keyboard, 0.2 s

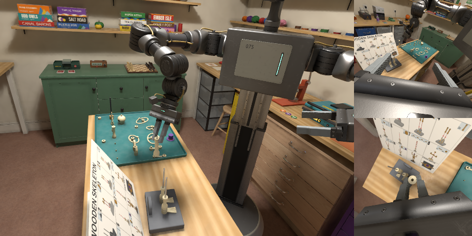R -39 443 687, -24 88 -41, -86 0 51, 19. L 384 259 539, -80 28 54, 56 0 83, 110. Base. Camera 726, 3 45 89, 100 -8 0

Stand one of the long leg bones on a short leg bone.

R> d21 r8 s25 e1 x9
